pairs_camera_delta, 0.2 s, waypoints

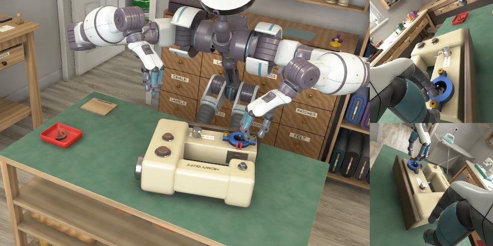R -122 -122 1482, -9 85 51, 61 45 -65, 5, tips 22 40 153, 24 77 155, 9 54 93. L 236 37 1399, -9 85 52, 90 -15 40, 26, tips 21 -35 153, 34 -81 154, 9 -81 154. Base. Camera 874, 8 -85 -52

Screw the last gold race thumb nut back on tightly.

R: position x=+0 y=+0 z=+0 thumb thumb_x=+0 thumb_y=+0 thumb_z=+0 middle middle_x=+0 middle_y=+0 middle_z=+0 | L: position x=+0 y=+0 z=+1 rotation rx=+1.3 ry=-18.1 rz=-10.6 grip=+1 thumb thumb_x=+0 thumb_y=+0 thumb_z=+0 middle middle_x=+0 middle_y=+0 middle_z=+0 | base forward=+0 left=+0 turn_left=+0.0
